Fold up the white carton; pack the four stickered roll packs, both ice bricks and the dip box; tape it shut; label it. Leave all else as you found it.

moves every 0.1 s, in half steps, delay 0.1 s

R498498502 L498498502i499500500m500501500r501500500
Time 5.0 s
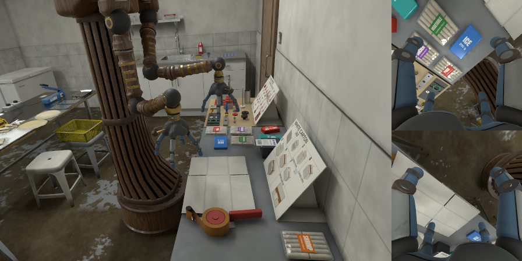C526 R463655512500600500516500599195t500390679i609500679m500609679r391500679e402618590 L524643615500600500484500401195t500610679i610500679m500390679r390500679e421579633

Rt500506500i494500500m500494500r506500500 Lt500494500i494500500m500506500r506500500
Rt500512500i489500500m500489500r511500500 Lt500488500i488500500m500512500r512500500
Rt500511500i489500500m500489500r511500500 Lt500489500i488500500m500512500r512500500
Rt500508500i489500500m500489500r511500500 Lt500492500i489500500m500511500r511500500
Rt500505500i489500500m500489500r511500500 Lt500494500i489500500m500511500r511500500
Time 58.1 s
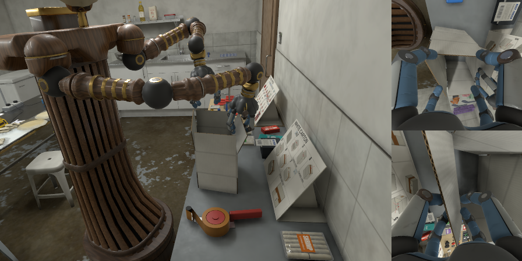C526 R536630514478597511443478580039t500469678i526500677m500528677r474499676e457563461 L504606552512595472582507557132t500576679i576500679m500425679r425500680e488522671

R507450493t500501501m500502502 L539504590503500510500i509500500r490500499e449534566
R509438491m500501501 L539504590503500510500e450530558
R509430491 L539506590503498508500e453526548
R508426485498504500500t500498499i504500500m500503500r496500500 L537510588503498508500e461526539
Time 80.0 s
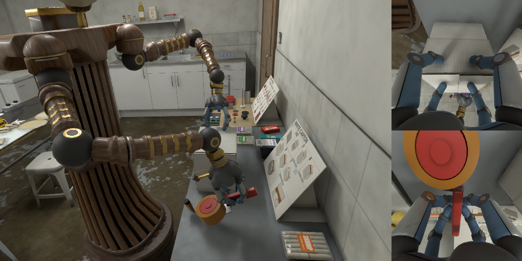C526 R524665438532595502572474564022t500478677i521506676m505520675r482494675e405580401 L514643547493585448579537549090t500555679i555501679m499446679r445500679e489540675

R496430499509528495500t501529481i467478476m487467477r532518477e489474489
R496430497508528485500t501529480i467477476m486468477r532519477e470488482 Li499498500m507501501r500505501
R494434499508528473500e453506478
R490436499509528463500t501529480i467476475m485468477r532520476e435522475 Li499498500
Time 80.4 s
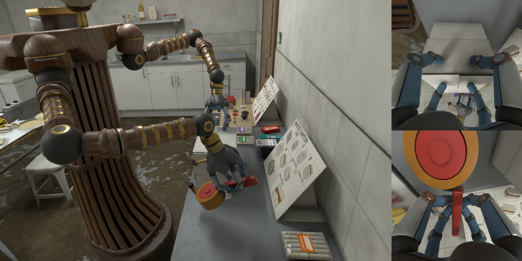C526 R524649438542591500581463545022t500478677i521505676m505520675r482495675e400576397 L514643547493585448579537549090t500555679i555500679m499445679r445500679e490540675

R483438494509528459500t501529480i467475475
R475440489512526457500t501528480m484468477r532521476 Lr499505501
R464452481514524457500t502528480r532522476
R453466474516522458500t502529480m483468477
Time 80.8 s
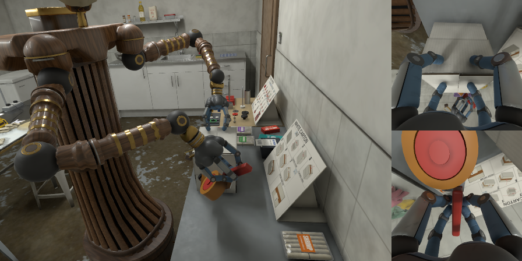C526 R520636436569573494571434525023t500478677i521505676m505520675r482495675e382585392 L514643547493585448579537549090t500555679i555500679m499445679r445500679e490540675

R446480469518520456500t502529480r532523476 Lm508501501
R442492466518518456500t502529480m482468477e370610539 Li498497500
R440498464520516454500t502529480r532524476e371586546
R440502464520514454500t502529480m481467476e375580558
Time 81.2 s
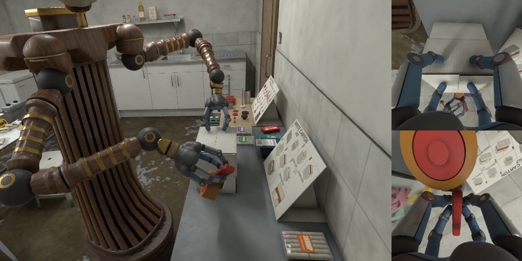C526 R509631429588546490547412505023t500478677i521505676m505520675r482495675e354609398 L513643547493585448579537549090t500555679i555500679m500445679r445500679e490540675

R442504466522512454500t502529480e386582572
R445506471522510456500t502529480m480467476e402584586
R461508493519506460500t502529480e432588602
R478510517519504464500t502529479i468475475e463594614
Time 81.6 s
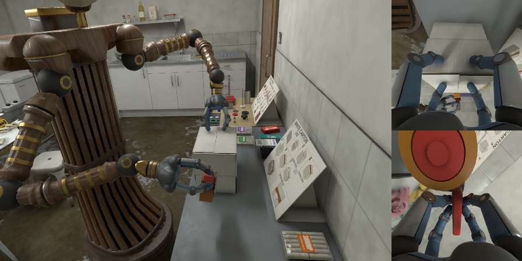C526 R497631421598516486514402487023t500478677i521505676m505520676r481496675e328628414 L513643547493585448579537549090t500555679i555500679m500445679r445500679e490540675

R489510525516504470500t502529479m479467475e485586611
R496504516508502483500t502529479e498548564
R499500506505500495500t502529480i468475476m478466475e502512518 Lm508501500
Rt503529480e502500498 Li497497499
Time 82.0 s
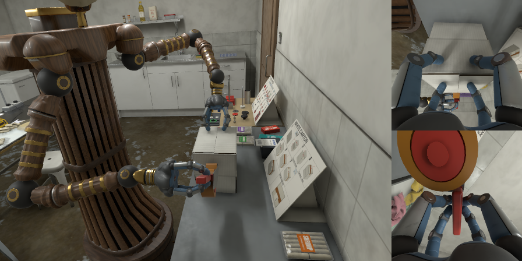C526 R495632425599499485496402479023t500478677i521505676m505521676r481496675e322644435 L513643547493585448579537549090t500555679i555500679m500445679r445500679e490540675

Rt503529480m477466475
R498504500504500501500t503529479
R501522506510500499500t503529479
R505540511515500496500t503529479m476466474
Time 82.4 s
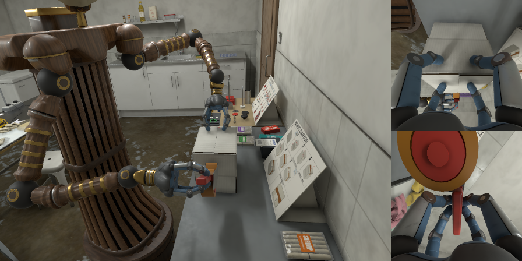C526 R495633426599500485496403477023t500478677i521505676m505521676r481496675e322644435 L513643547493585448579537549091t500555679i556500679m500445679r445500679e490540675

R507546511517502496500t503529479 Lm509501501
R505540511514502498500t503529479 Lm509502501
R502522514508500499500t503529479
R500506512506500499500t503529479 Li496497499
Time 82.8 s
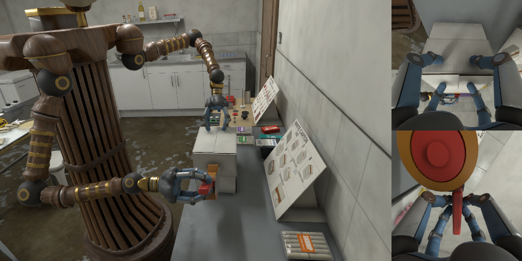C526 R497643428599499485494406468023t500478677i521505676m505521676r481496675e323651445 L514643547493585448579537549091t500555679i556500679m500445679r445500679e490540675

R500500512512500500500t503529479
R499498508518500498500t503529479
R499496508523498497500t503529480
R501496510527498495500t503529480 Lr498506500
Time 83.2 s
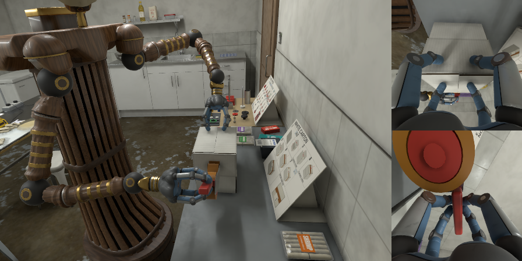C526 R497643430599500484493409460023t500478676i522505676m507521676r482498675e324652447 L514643547493585448579537549090t500555679i556500679m500445679r446500679e490540675

R503496510525500495500t503529480m473465473
R502496512521500495500t504529480m471464472 Lr498506501
R500496512515498496500t504528480i464476474r529519477 Li495496499r498505501
Rt504528481r528518478
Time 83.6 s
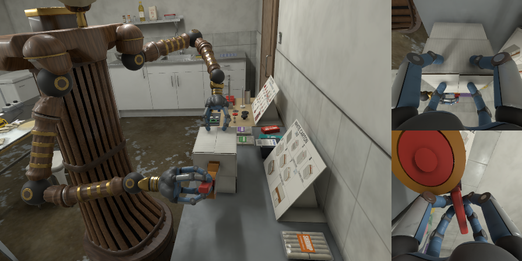C526 R497643429599499484491415448023t500479676i524504677m513522676r485501675e324653449 L513643547492585448579537549090t500555679i556501679m500445679r445500678e490540675

Rt504528480i463477473r527518478
Rt504528481r526518479 Lr497505502
R502496512508500499500t505528480m468463471 Li494496500
R502496512516500498500t505528480i462477472
R502496512525500495500t505528480r525518480
